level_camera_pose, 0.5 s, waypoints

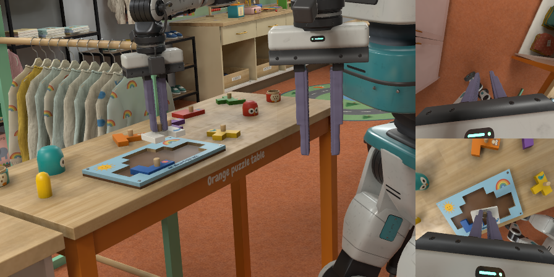R -134 344 1330, 1 100 1, 94 -1 33, 12. L 140 257 822, 0 100 0, -98 0 20, 29. Camera 430, -2 28 96, 100 7 0
R467586583501600501594499533012 L535564455500600500402500520029

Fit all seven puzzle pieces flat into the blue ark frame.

R452590564499600500586501552000
